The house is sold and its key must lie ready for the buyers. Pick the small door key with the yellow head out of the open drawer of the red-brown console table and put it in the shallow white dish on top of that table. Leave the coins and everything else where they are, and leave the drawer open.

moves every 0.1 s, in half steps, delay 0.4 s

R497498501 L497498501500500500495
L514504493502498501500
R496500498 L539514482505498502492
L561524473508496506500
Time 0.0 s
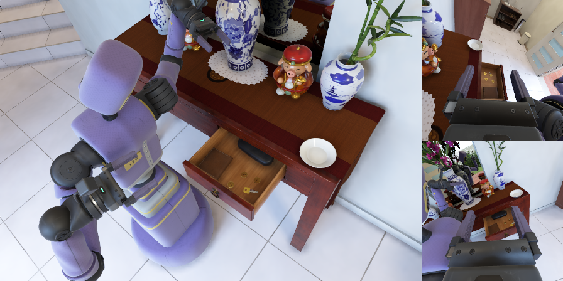C555 R452625325578507562560521422068e403675288 L492633427560529425431472434068e443670462

L576532464510494507495
L578540458514492508500
L573546454516490509495
L564550450516490509500e538476498
L558556445516490509494e542476495
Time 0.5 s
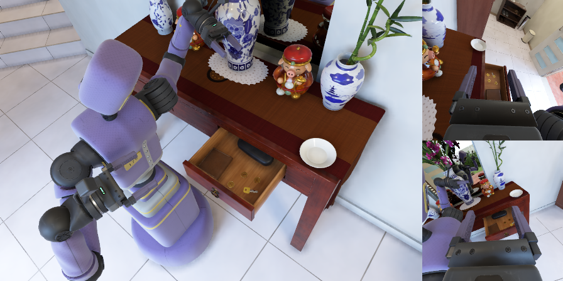C555 R452625325578507562560521422068e402676288 L503637423560535428433473431053e446669463

L548562443517490510500e540472494
L536568440518488513495e543468493
L524574438518488513500e548470487
L514576436517490510495e552478482
L502576437517490512500
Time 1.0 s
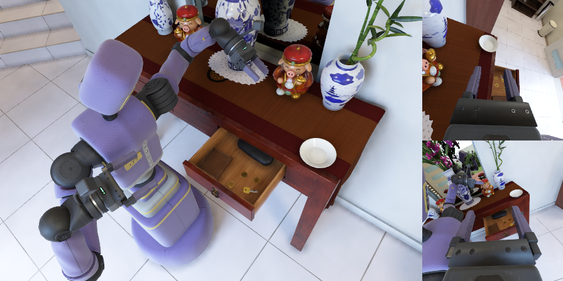C555 R452625325578507562559521422068e402675287 L523651409561551439442477422041e455662463

L492578439518490513495
L483580440518490513500
L476580441517490512500
L472580446517490510500
L467580448517490510500
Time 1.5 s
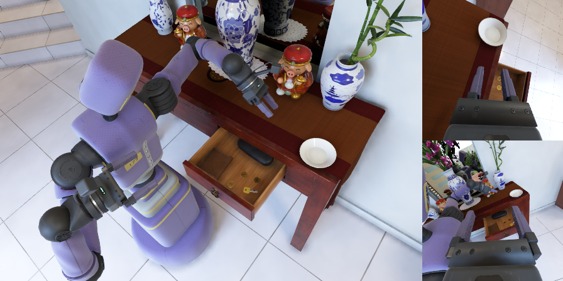C555 R452625325578507562559521422068e402675287 L528673391559567456452485413027e468655459

L464580449513492510500
L463580450513494510500
L462580454511494509500e549522421
L461580456508496506500
L465576460505498502500
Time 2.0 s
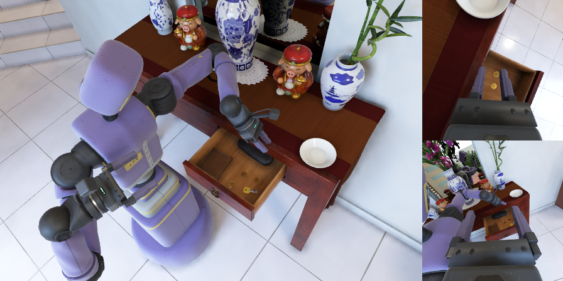C555 R452625325578507562559521422068e402675287 L522696375555579473462495408027e486655445

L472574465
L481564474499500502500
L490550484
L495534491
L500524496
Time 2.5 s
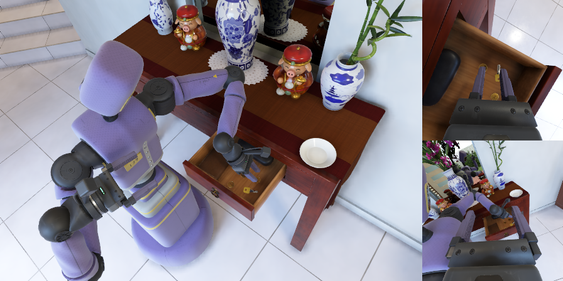C555 R452625325578507562559521422068e402675287 L513719363551584482466501406027e498662426

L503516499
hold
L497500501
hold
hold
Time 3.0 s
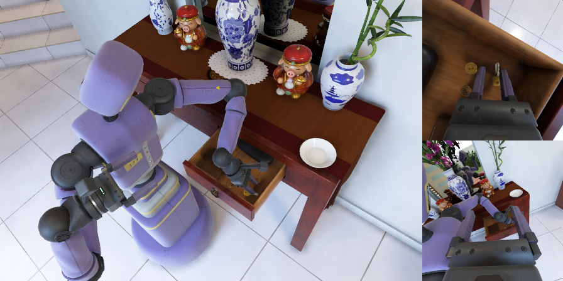C555 R452625325578507562560521422068e402675287 L511731359551584482466500406027e499669418

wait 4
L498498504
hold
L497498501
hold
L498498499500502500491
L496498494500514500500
